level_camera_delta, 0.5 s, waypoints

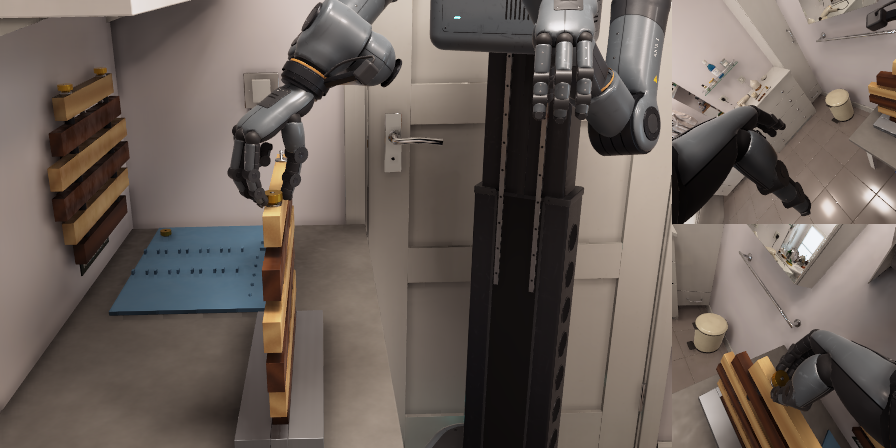R -87 275 918, 0 100 0, -87 0 -49, 21, tips 17 28 124, 25 66 125, 6 64 125, -13 40 67. L 263 163 918, 0 100 0, 23 0 97, 96, tips 17 13 122, 29 -106 123, 6 -107 125, -18 -107 121. Camera 627, -1 33 94, 100 2 0

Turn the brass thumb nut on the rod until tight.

R502501500500542500481t504529489i499483495m500487494r500500497 L500500500
